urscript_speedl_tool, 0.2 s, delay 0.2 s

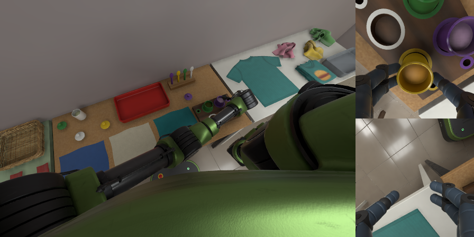R 584 632 287, 0 100 0, -100 0 7, 50, tips 0 -34 146, 12 33 147, -12 33 147. L 317 712 381, -2 100 1, 36 0 93, 47, tips 0 34 146, 12 -31 147, -12 -30 146. Base. Camera 795, 0 91 42, 100 0 0

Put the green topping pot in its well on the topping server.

speedl(in_tool([0.000, 0.000, 0.000, 0.00, 0.00, 0.00]), a=5) # right
rq_move(155) # right
set_thumb([0.000, 0.000, 0.000]) # right
set_index([0.000, 0.000, 0.000]) # right
set_middle([0.000, 0.000, 0.000]) # right
speedl(in_tool([0.000, 0.001, 0.019, 0.00, 0.00, 0.00]), a=5) # left
rq_move(189) # left
set_thumb([0.000, 0.000, 0.000]) # left
set_index([0.000, 0.000, 0.000]) # left
set_middle([0.000, 0.000, 0.000]) # left
set_base([0.000, 0.000, 0.00])
